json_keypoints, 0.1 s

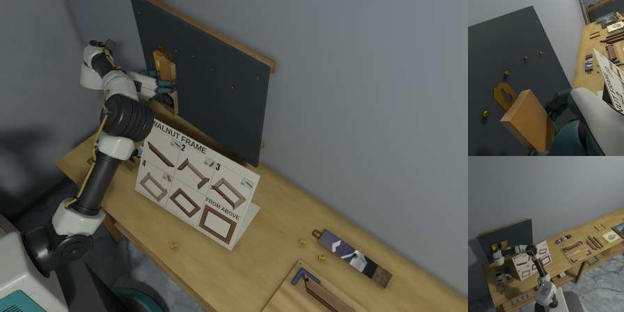R 379 -646 340, 24 -86 -45, -97 -26 -1, 51, tips 17 14 124, 23 80 125, 6 79 125, -10 43 56, -22 42 51. Base. Camera -452 -307 1122, 47 -35 -81, -58 -81 2
{"arm": {"points": [350.4, -542.2, 393.2, 413.1, -636.5, 340.1, 344.9, -655.0, 339.2], "thumb": [16.7, 13.9, 124.5], "index": [23.0, 80.3, 125.0], "middle": [5.6, 78.9, 125.0], "ring": [-10.0, 43.1, 55.8], "little": [-21.8, 41.7, 50.7]}, "base": [0.0, 0.0, 0.000]}

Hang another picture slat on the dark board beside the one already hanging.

{"arm": {"points": [353.4, -544.9, 381.4, 407.2, -642.7, 329.0, 352.7, -656.6, 329.3], "thumb": [16.1, 35.0, 120.5], "index": [23.5, 74.1, 125.0], "middle": [5.5, 64.5, 120.8], "ring": [-10.2, 43.4, 55.6], "little": [-21.1, 40.9, 51.3]}, "base": [-0.2, 0.0, 0.000]}
